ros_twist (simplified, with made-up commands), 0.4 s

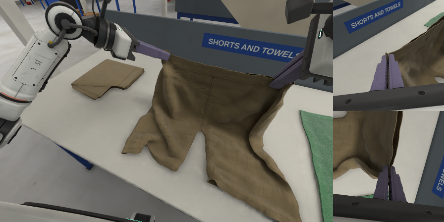R 477 -231 1031, 46 -9 -89, 85 -24 46, 3. L 569 84 1034, 50 -72 -48, -81 -59 3, 4. Base. Head 9 49. Camera 147 12 1246, 65 10 -75, 15 -99 0

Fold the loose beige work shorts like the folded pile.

right_twist: {linear: {x: 0.120, y: -0.038, z: -0.131}, angular: {x: -0.02, y: 0.11, z: -0.02}}
right_gripper: {position: 0.002}
left_twist: {linear: {x: 0.129, y: -0.041, z: -0.132}, angular: {x: 0.11, y: 0.25, z: 0.19}}
left_gripper: {position: 0.000}
cmd_vel: {linear: {x: 0.000, y: 0.000}, angular: {z: 0.000}}
head: {pan: 0.00, tilt: 0.00}
